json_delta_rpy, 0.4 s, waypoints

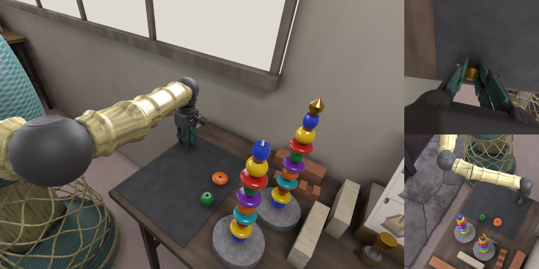R 621 316 24, 0 -1 -100, -44 -90 1, 25. Camera 895 -329 605, -24 75 -61, 94 33 3

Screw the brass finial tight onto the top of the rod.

{"arm": {"position": {"x": 32.1, "y": -35.9, "z": 135.3}, "rotation": {"roll": 0.2, "pitch": -0.2, "yaw": 0.0}, "grip": 0.00}}
